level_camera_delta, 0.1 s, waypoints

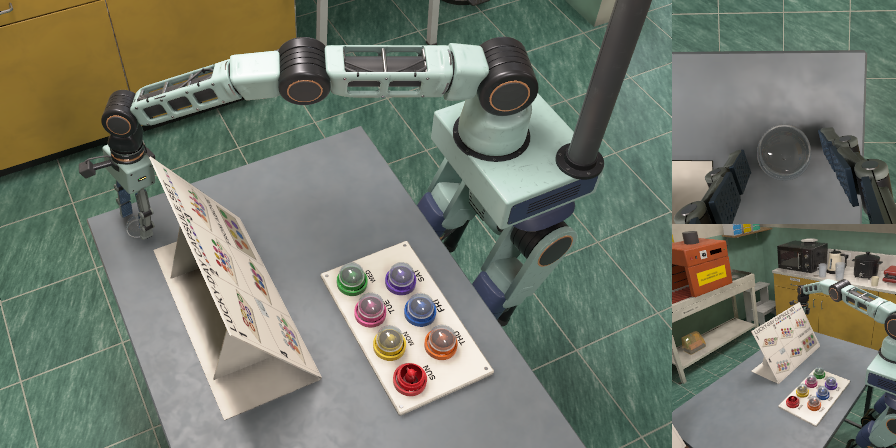R -423 1327 1078, -9 99 -9, -65 1 76, 68. Base. Camera 2160, 0 78 62, 100 0 0

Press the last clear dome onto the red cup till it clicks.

R500501500 B500500500
